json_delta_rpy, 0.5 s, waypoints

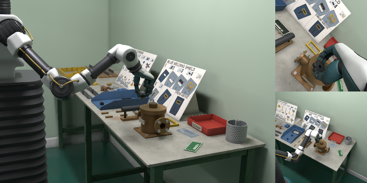R 571 -374 183, 1 -1 -100, 97 26 1, 29, tips 15 24 124, 24 68 126, 6 68 125, -10 42 57, -22 41 51. Base. Camera -62 -1776 577, 38 89 -24, 92 -39 2

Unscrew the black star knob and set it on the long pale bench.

{"arm": {"position": {"x": -65.0, "y": 65.6, "z": -75.0}, "rotation": {"roll": 0.2, "pitch": 0.4, "yaw": 8.2}, "grip": 0.15, "thumb": {"thumb_x": 3.2, "thumb_y": 34.9, "thumb_z": -13.5}, "index": {"index_x": -2.8, "index_y": -21.4, "index_z": -7.2}, "middle": {"middle_x": -0.3, "middle_y": -19.2, "middle_z": -8.1}, "ring": {"ring_x": -0.1, "ring_y": 0.7, "ring_z": -0.7}, "little": {"little_x": 0.1, "little_y": 0.7, "little_z": -0.7}}, "base": {"forward": 0.4, "left": -0.2, "turn_left": 0.0}}
